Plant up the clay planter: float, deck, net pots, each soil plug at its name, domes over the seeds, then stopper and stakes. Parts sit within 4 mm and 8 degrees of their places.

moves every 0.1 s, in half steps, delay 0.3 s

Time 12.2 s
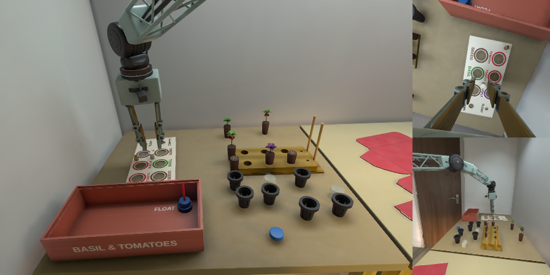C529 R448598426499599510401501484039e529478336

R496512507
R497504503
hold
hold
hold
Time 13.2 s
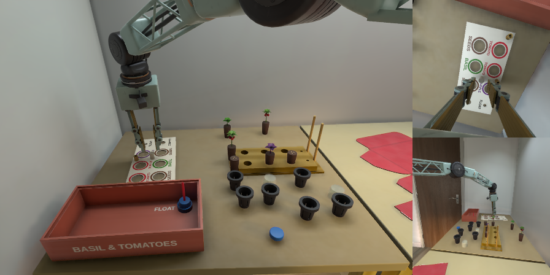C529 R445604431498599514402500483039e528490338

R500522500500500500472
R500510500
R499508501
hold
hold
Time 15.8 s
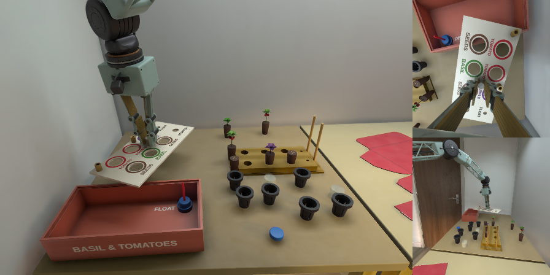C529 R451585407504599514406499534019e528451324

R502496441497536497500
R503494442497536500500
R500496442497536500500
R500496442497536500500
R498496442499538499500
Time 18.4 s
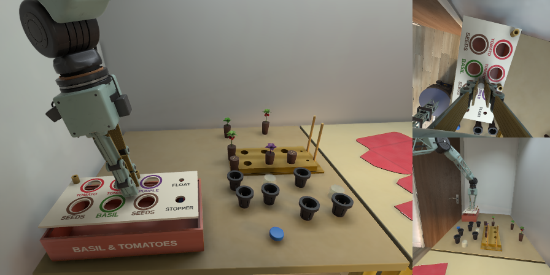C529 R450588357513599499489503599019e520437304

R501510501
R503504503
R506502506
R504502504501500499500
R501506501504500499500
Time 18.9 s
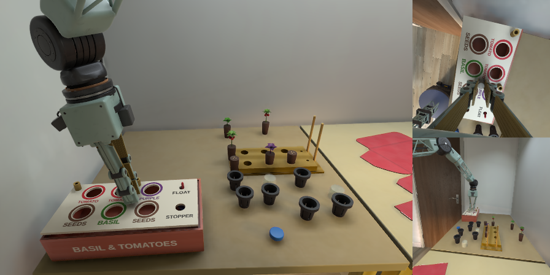C529 R450593357512599498489504599019e519440306

R499508499506500497500
R499508499506500497500
R499504499
hold
hold
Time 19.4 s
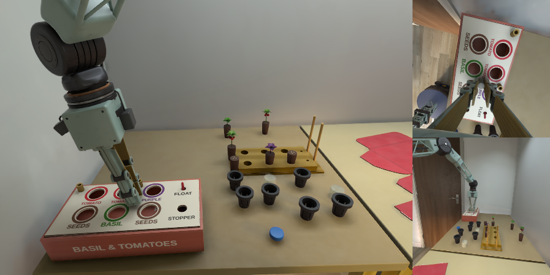C529 R451595357513599500489501599019e519441305

R499500499
R497500497501500499514
hold
hold
hold
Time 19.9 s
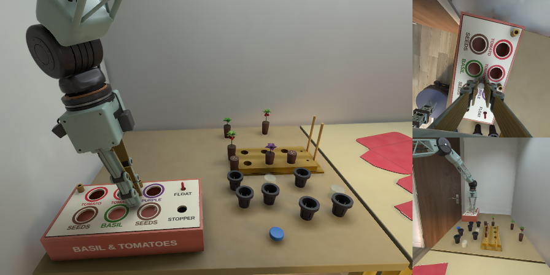C529 R451596357514599501489500599019e518441304

R500498500
R500490500
R501476501
R509460503
R521452510499496501531
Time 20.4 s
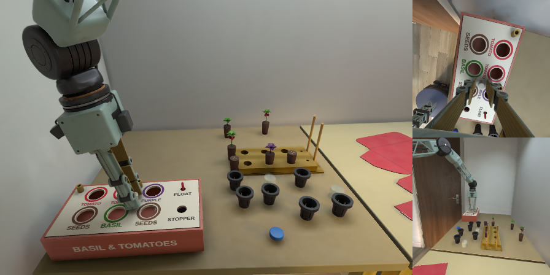C529 R450595357514599502489500599033e518441304

R541462520499484501500
R559480529499474504500
R570496531499468504500
R576500534497464503500
R574502535497464503500
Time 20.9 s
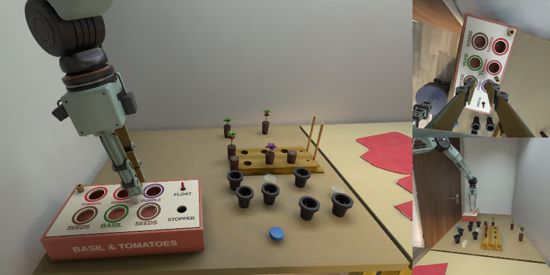C529 R455586359513599502483500599039e523432304

R574504535497466503500
R573504534497466503500
R573504534497466503500
R574504535497466503500
R574502535497466503500
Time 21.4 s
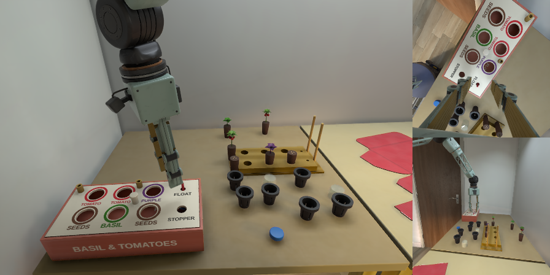C529 R475586368507600504452500588064e536421310

R574504535496466501500
R574506535497466500500
R574506535497466500500
R573508534496466501500
R567518531496470501500
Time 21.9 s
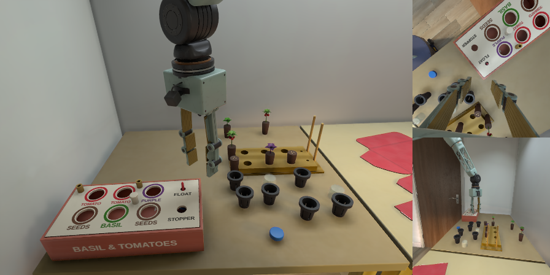C529 R495587378502600503426499568064e549415319

R558528526497478500500
R541536518499488499500
R524536512
R511530505
R504520501
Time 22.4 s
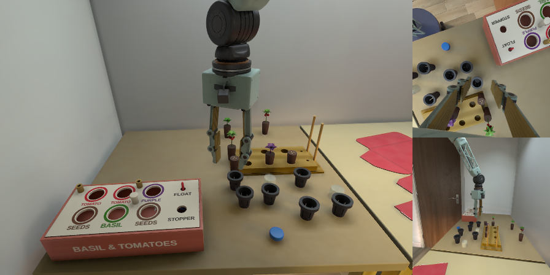C529 R514591386499600500410499544064e560415328

R501510501
R499504501
R500502500
hold
hold
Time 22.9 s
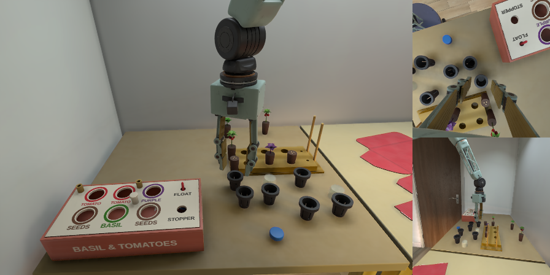C529 R517598388500600500409500542064e560419332

hold
R500512500
R501524499
R500530500
R501524499500500500480
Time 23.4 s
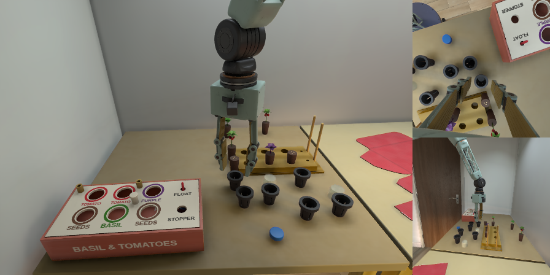C529 R517599388500600500409500542064e560419332

R500512500
R500504500
hold
hold
hold
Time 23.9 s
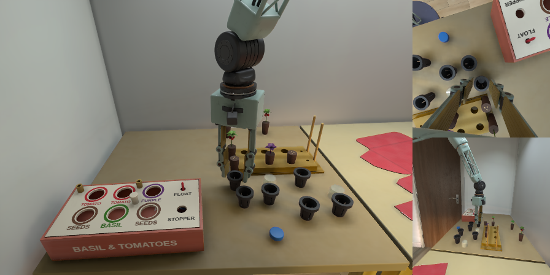C529 R518605388500600500409500542048e559423334

hold
R500490500
R500474500
R499448499
R494430500
R479422499499506499500
R462428499499514499500
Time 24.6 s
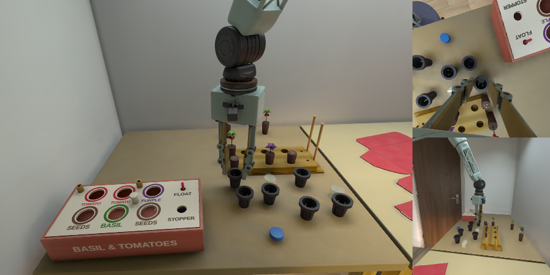C529 R518601388500600500409499542047e559422333

R441448498499522499500
R425466497499530499500
R415482493500536500500
R415490487500536500500
R418490482501536501500
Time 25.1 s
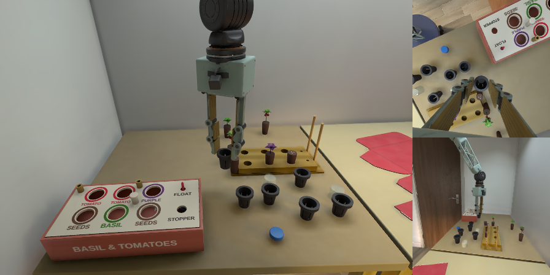C529 R508583388500600500415500553047e560412326

R419490477501536504500
R422490469501534504500
R423490465500534503500
R426490459500536500500
R428490456500536500500
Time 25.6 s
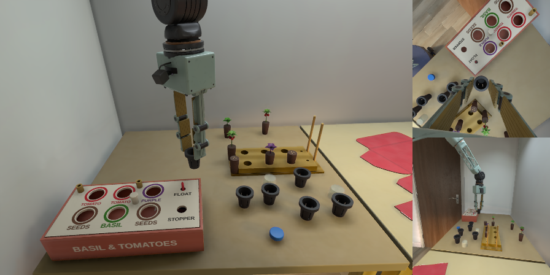C529 R485579383501600500439500579047e548417320

R436492454500532503500
R443496456500528503500
R456508465500518503500
R468520475499510501500
R484524488
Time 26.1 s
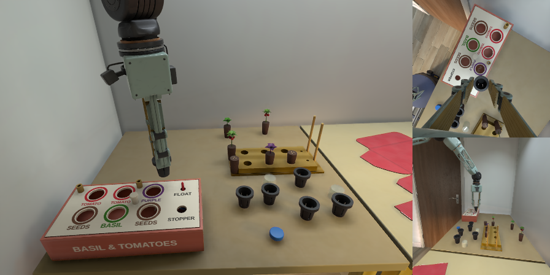C529 R466576372501600500468500595047e538420312

R493518496
R499510499500500503500
R500506500
hold
hold
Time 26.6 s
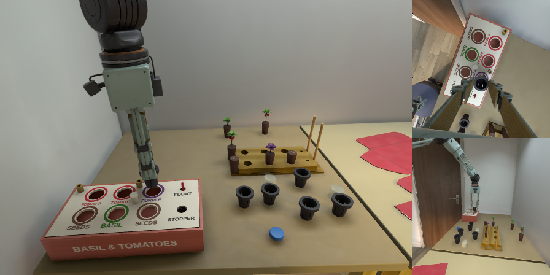C529 R460581367501600500474500597047e533424309

R500510500
R500522500
R499540499
R499550499
R499550501
R500540500
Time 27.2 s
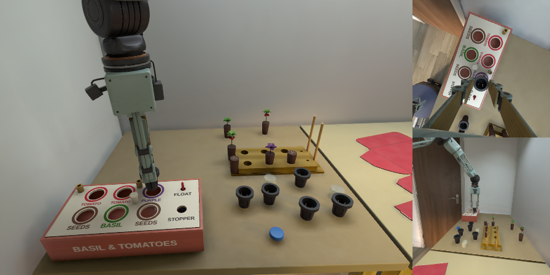C529 R460584367500600500474500597047e532425310

R500528500
R500518500
R500508500
hold
R500502500
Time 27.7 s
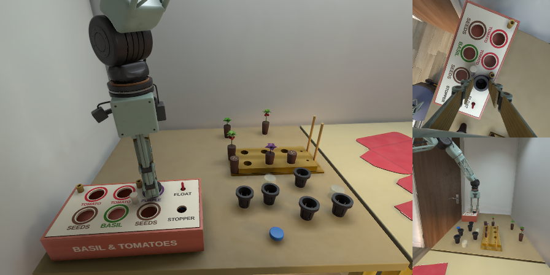C529 R460595367500600500474500597047e529433312

hold
R500502500500500500510
R501502499500500500508
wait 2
R500498500
R501486501
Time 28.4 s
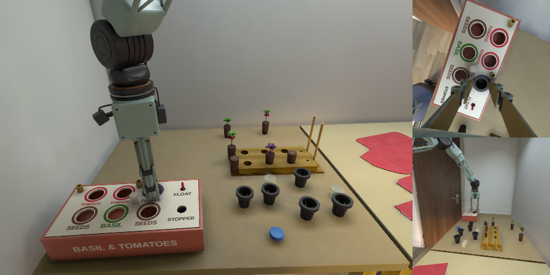C529 R460596367500600500474500597056e529433313

R507474501500498500508
R531464502500494500500
R558466503500488500500
R586482506500480500500
R605498507499474499500
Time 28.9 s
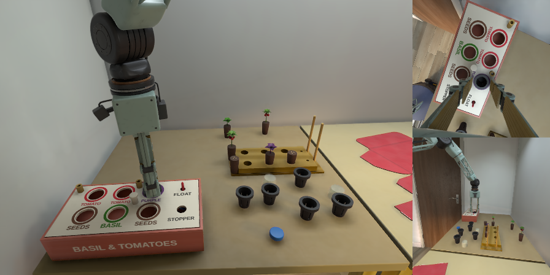C529 R461593367500600500473500596062e530431312

R612506505499472499500
R615506505499470499500
R612506505499470496500
R612508508499472496500
R608508507499472496500
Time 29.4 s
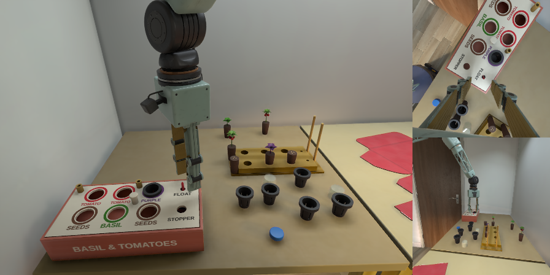C529 R487590368498600501453499588064e543417314

R603510505499474496500
R579518504499482496500
R555526503499490496500
R530530501
R513524501500498497500
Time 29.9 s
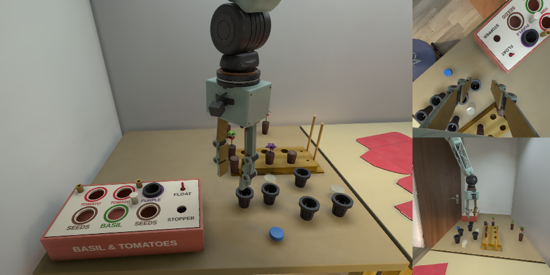C529 R516593370498600500432499573064e558409320

R503514500
R500506500
hold
R500502500
hold
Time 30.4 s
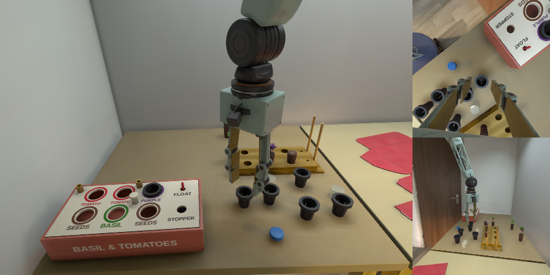C529 R522598370499600500429500571064e560411325

hold
R499512499
R497524500
R499530501
R500522500500500500480
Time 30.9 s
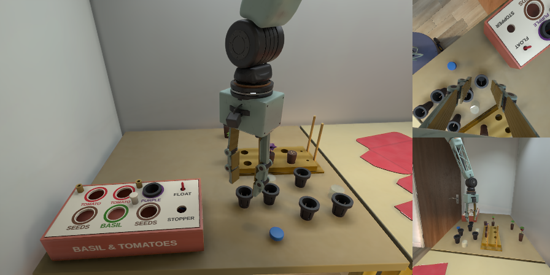C529 R522599370500600500429500571064e559412325

R500512500
hold
R500502500
hold
hold
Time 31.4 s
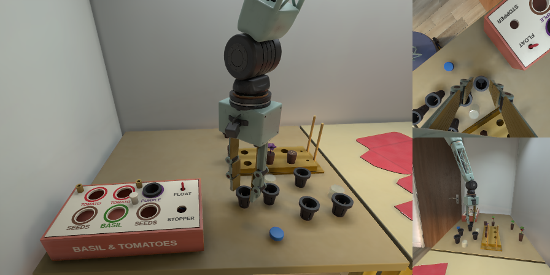C529 R522605370500600500429500571048e557416327

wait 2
R500488500
R499472499
R489446495
R476428493
R462428488499494499500
R452440484499484499500
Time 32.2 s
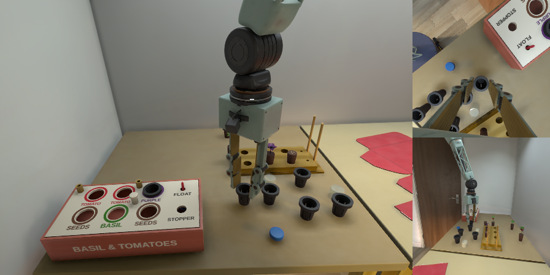C529 R521600370500600500429500571048e558414326

R439456480499472499500
R433464477500466500500
R430474477500464500500
R429480476499462501500
R426486476499462501500
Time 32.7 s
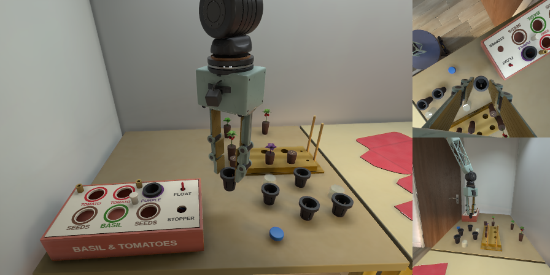C529 R509584366501600500419500559048e557405315

R426488476500462503500
R425490474500462503500
R426490476500464503500
R426490476500464503500
R427490474500464503500
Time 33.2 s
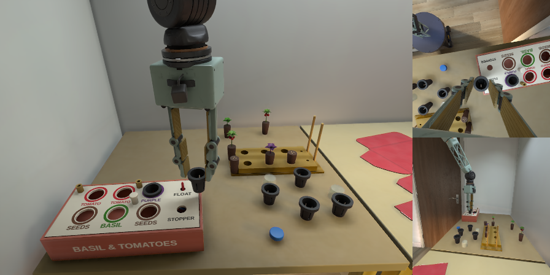C529 R489579359501600500404501527048e548406308

R430492474499464501500
R433498477499466501500
R445508483500476503500
R459516485500486503500
R476522491
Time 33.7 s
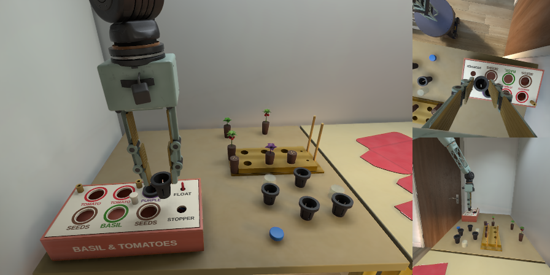C529 R469577352502600500400502492048e538411301

R489518497
R497514500
R500508500
hold
hold
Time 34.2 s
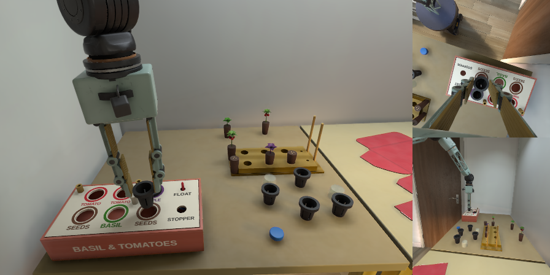C529 R461581350501600500401501483048e532416300

R501510499
R501522499
R500540497
R500548500
R500550500
R500542500
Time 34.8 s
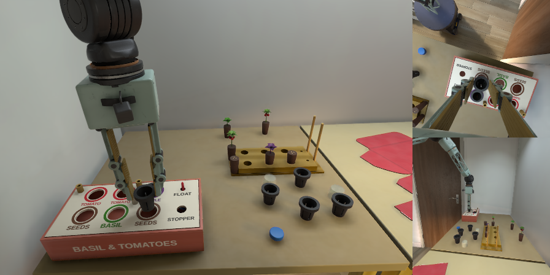C529 R461584349501600500401501483048e531418300

R500528500
R500518500
hold
hold
hold
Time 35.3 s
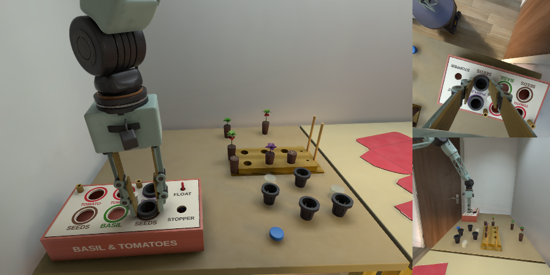C529 R461595349501600500401501483048e527425303

hold
R500502500500500500510
R500502500500500500508
hold
hold
hold
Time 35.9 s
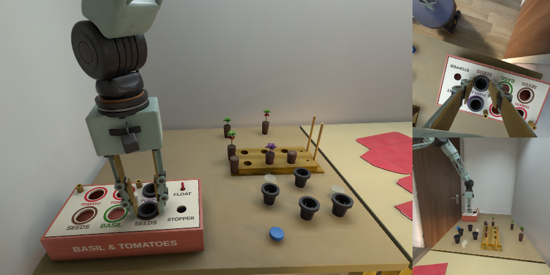C529 R461596349500600500401500483048e527426303

hold
R500492500
R503482500
R516472504500500500508
R537466511
R561472520
R585488527
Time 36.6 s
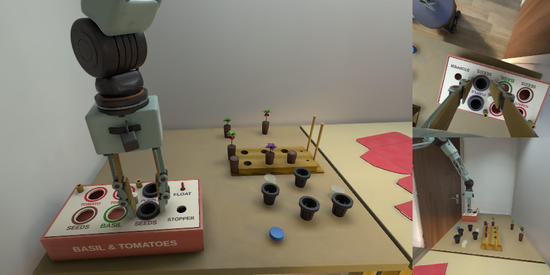C529 R461595349500600500401500483056e528424303

R600504529
R602510529
R602510529
R601508531
R602508529
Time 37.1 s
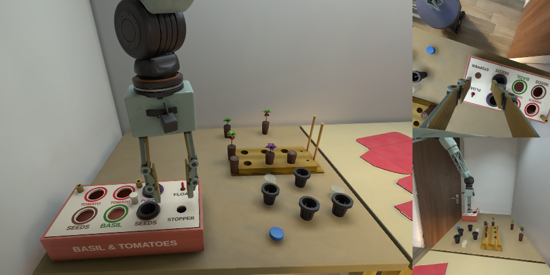C529 R479590355500600500401500483064e539415307

R601510531500500497500
R601510531
R601508531
R600508529
R595508528
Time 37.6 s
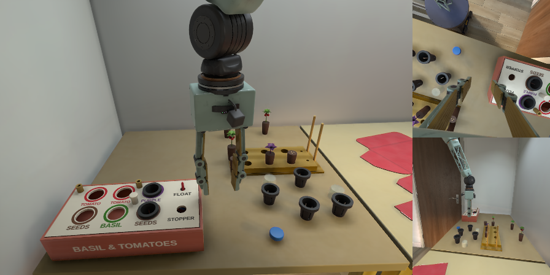C529 R507593363499600500401499483064e553409316

R582510524
R565510519
R543512513
R523514508
R510514504
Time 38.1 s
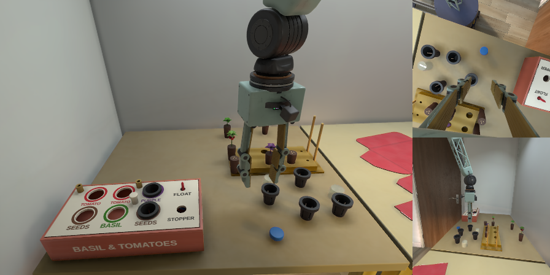C529 R533595370499600500401499483064e567407325

R504510501
hold
R499502499
hold
hold
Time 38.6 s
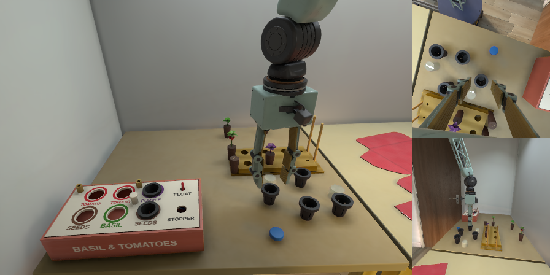C529 R540598373500600500401500483064e570408329

hold
R500512500
R500526500
R500530500
R499522499500500500480
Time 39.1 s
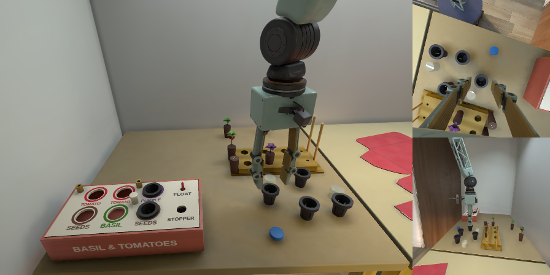C529 R540599372500600500401500483064e570408329

R499512499
R500506500
hold
hold
hold
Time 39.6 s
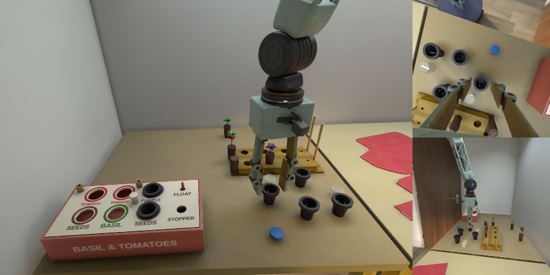C529 R540605372500600500401500483056e567413332

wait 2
R500490500
R499474499
R493450499
R482432499
R463420498
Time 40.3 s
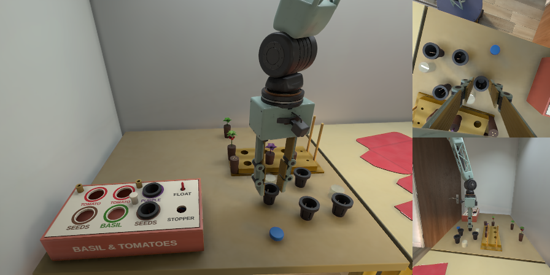C529 R540604372500600500401500483048e568412331

R445420497
R426432496499506499500
R412446496500510500500
R402464495499512501500
R397474492499512501500
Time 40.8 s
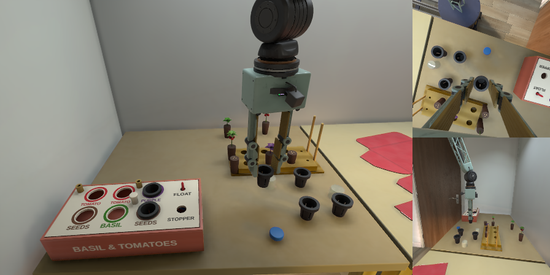C529 R533586372500600500401500483048e569401321

R395484493500512503500
R394490495500510503500
R394494495501510504500
R395494493501512504500
R394496492501512504500
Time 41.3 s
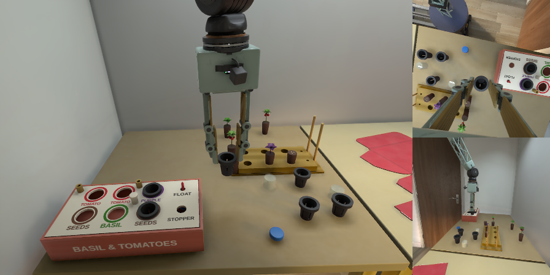C529 R507576370502600500400502494048e558402313

R392496493501512504500
R395496493500512503500
R395494493501512504500
R395496493501512504500
R397500495501510504500
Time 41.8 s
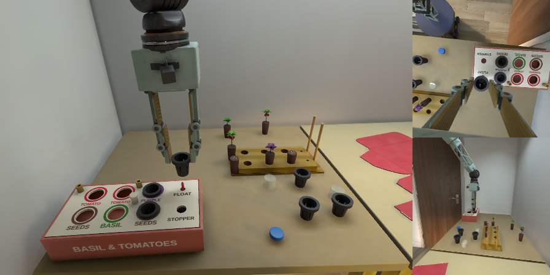C529 R478574368502600500400502505048e544412310

R404510496501510504500
R416522494501508504500
R442534497
R467538499
R487530502
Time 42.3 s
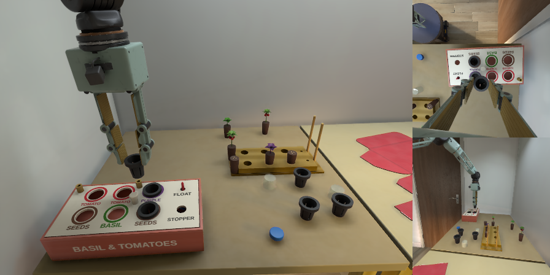C529 R450573367502600500401502516048e529426307

R497520500
R500512500
R500508500
hold
hold
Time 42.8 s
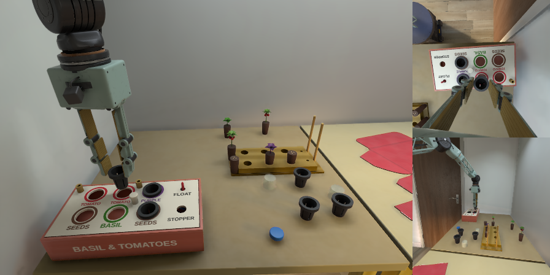C529 R441581366500600500401500517048e524435307

hold
R499508501
R499520501
R499540501
R500550500
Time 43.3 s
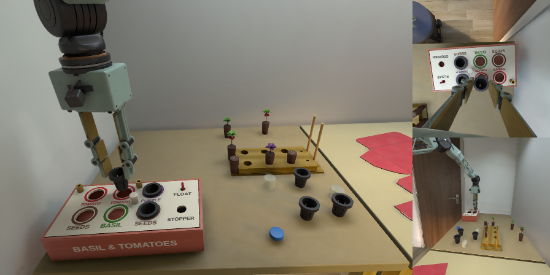C529 R441582366500600500401500517048e523436307

R500552500
R501542499
R500528500
R500518500
hold
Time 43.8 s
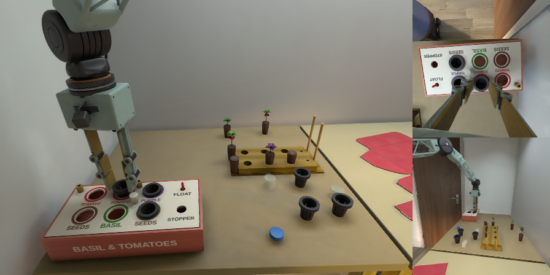C529 R441593366501600500401501517048e521442309

R500502500
hold
hold
R500500500500500500510
R500500500500502500508
hold
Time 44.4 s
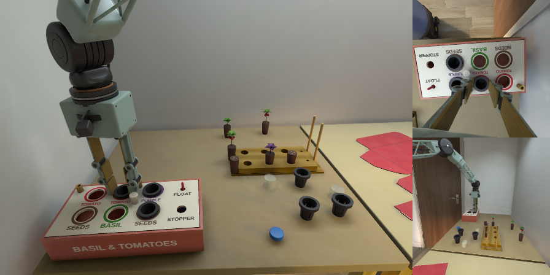C529 R441596366500600500401500517048e520444310

hold
R500498500
R503486500
R507472498500498500508
R524458495
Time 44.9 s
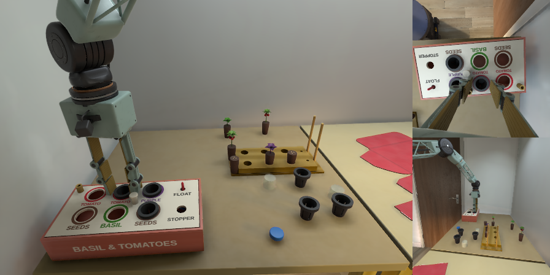C529 R441596366500600500402500518056e520445310

R546452489
R575462483
R597482477
R607500475
R610504475
